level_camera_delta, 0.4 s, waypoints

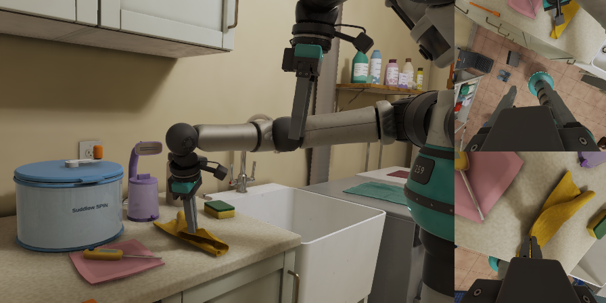R -71 294 806, 10 95 29, 28 -31 91, 2. L 122 40 597, -9 100 2, 31 1 95, 59. Camera 352, 1 13 99, 100 -4 0

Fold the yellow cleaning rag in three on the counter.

R523498510496507501498 L500500500
